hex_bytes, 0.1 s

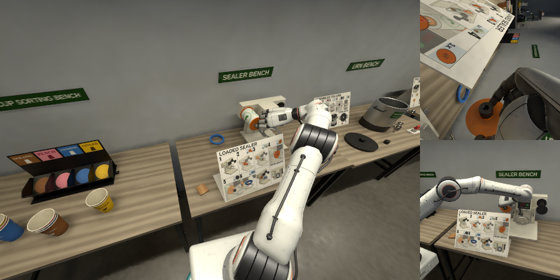R 339 574 784, -25 63 73, -94 1 -33, 41, tips 21 26 176, 21 115 178, 9 62 105, -14 57 94, -30 55 84. Base. Camera 829, 0 67 74, 100 0 0

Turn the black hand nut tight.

7EC7AA7F2800800800CF68008008008037ED7FD800800800800800800800800800800800800
